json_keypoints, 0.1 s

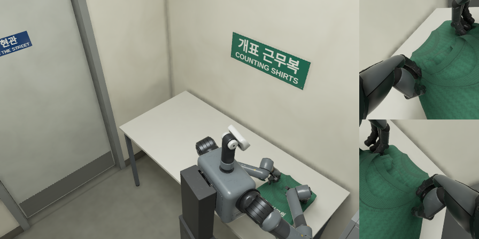R 544 -107 69, -11 -3 -99, 92 37 -12, 36, tips 17 20 123, 26 73 125, 6 73 124, -15 74 121. L 503 86 67, -14 -1 -99, -99 -8 14, 27, tips 17 -26 123, 26 -69 124, 6 -70 124, -14 -67 121. Base. Camera -532 -728 1668, 33 68 -65, 89 -46 -4
{"right": {"points": [557.5, -103.4, 187.9, 518.1, -117.7, 72.0, 569.8, -97.1, 65.5], "thumb": [17.0, 20.5, 123.3], "index": [25.9, 72.7, 124.5], "middle": [5.6, 73.4, 124.4], "ring": [-15.0, 73.7, 121.4]}, "left": {"points": [519.4, 86.4, 185.7, 479.5, 83.9, 70.1, 525.7, 87.7, 63.6], "thumb": [17.0, -26.4, 122.8], "index": [25.5, -69.0, 123.9], "middle": [5.6, -70.5, 123.8], "ring": [-14.4, -67.2, 121.3]}, "base": [0.0, 0.0, 0.000]}

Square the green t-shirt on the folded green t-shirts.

{"right": {"points": [557.6, -103.3, 187.9, 518.0, -118.0, 72.0, 570.0, -97.1, 65.4], "thumb": [16.6, 20.3, 123.4], "index": [25.9, 72.5, 124.6], "middle": [5.6, 73.8, 124.4], "ring": [-15.4, 73.5, 121.4]}, "left": {"points": [519.4, 86.4, 185.6, 478.7, 83.9, 70.2, 526.5, 87.8, 63.4], "thumb": [17.0, -24.2, 122.9], "index": [25.2, -68.8, 123.9], "middle": [5.6, -70.2, 123.9], "ring": [-14.3, -63.6, 121.3]}, "base": [-0.1, 0.0, 0.000]}
